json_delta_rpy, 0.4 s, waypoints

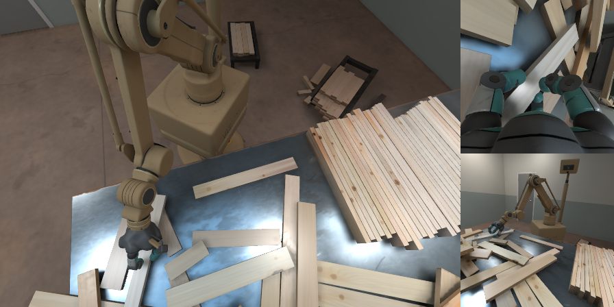R 189 -634 47, 27 -67 -69, -68 -64 36, 31, tips 0 -31 119, 13 7 111, -28 16 119. Camera 407 -494 717, -20 39 -90, 89 46 1

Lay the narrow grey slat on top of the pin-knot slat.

{"arm": {"position": {"x": 0.0, "y": -0.3, "z": 20.0}, "rotation": {"roll": 0.1, "pitch": -0.1, "yaw": 0.0}, "grip": 0.13, "thumb": {"thumb_x": 0.0, "thumb_y": 11.0, "thumb_z": -5.0}, "index": {"index_x": 2.0, "index_y": 1.0, "index_z": 1.0}, "middle": {"middle_x": 14.0, "middle_y": -8.0, "middle_z": -8.0}}}
